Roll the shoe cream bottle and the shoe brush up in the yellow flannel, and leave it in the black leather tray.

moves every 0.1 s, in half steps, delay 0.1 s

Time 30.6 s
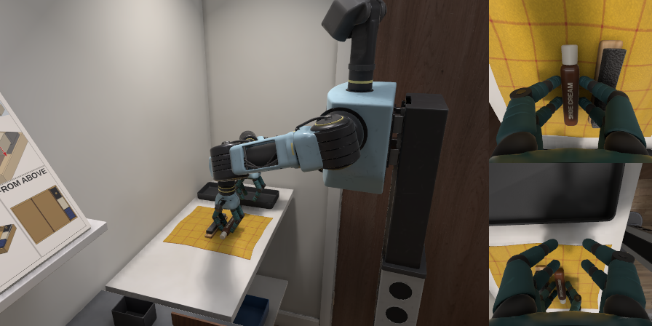C521 R500658562500600500594500465034t519475631i519525631m481525631r481475631e574623567 L480672529500600500406500534025t519520631i519479631m481480631r481521631e488584460

Lt500503500i500498500m500497500
Lt500502500i500499500m500497500
Lt500502500r500501500
hold
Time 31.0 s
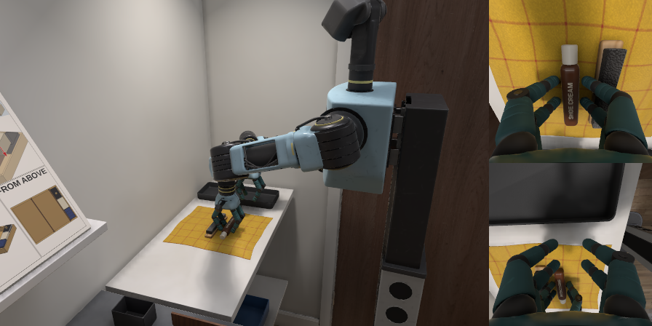C521 R500658562500600500594500465034t519475631i519525631m481525631r481475631e574623567 L480672529500600500406500534032t519524631i519476631m481476631r481524631e488584460

hold
L500498497
L499498496
hold
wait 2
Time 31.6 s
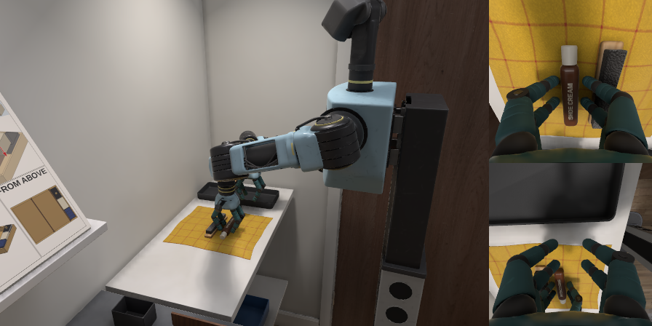C521 R500658562500600500594500465034t519475631i519525631m481525631r481475631e574623567 L480672529500600500406500534032t519524631i519476631m481475631r481524631e488584460

R515506476e512498509 L507472490
R528516454e522498519 L514446479
R539524436e529494526 L527432457
R544526429e528494527 L542436436r500501500
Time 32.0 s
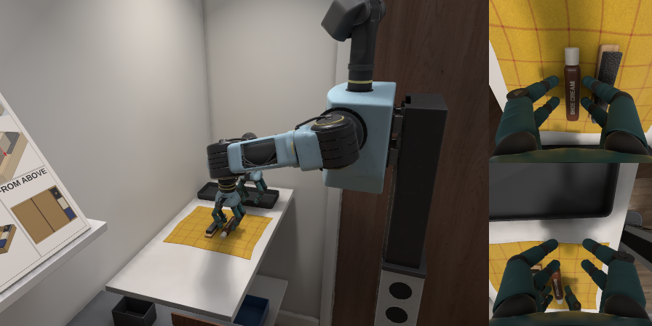C521 R503660557500600501594500465034t519475631i519525631m481525631r481475631e577622569 L481666526500600500406500534032t519524631i519476631m481475631r481524631e484580456

R543528430e525498514 L557452412i500499500e463454425
R541530434 L566474398
R535532441497498500500 L569500393
R531532449 L567522397
